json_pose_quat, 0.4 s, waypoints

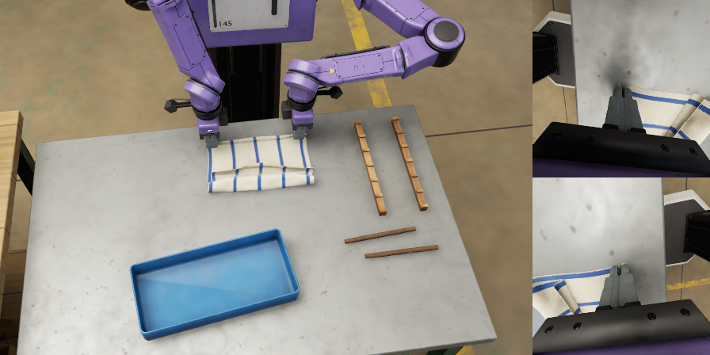R 348 -119 13, 0 1 -100, -100 0 0, 3. L 342 106 13, 0 0 -100, 100 0 0, 2. Base. Camera 1252 -78 1209, -55 6 -84, 10 100 1
{"right": {"position": [0.348, -0.119, 0.013], "rotation": [0.003, -0.707, 0.707, 0.002], "gripper": 0.003}, "left": {"position": [0.342, 0.106, 0.013], "rotation": [0.001, 0.709, 0.706, 0.001], "gripper": 0.002}, "base": [0.000, 0.000, 0.000]}

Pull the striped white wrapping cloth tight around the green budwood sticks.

{"right": {"position": [0.348, -0.119, 0.024], "rotation": [0.001, -0.707, 0.708, 0.000], "gripper": 0.000}, "left": {"position": [0.342, 0.106, 0.023], "rotation": [0.004, 0.708, 0.706, -0.003], "gripper": 0.005}, "base": [0.000, 0.000, 0.001]}
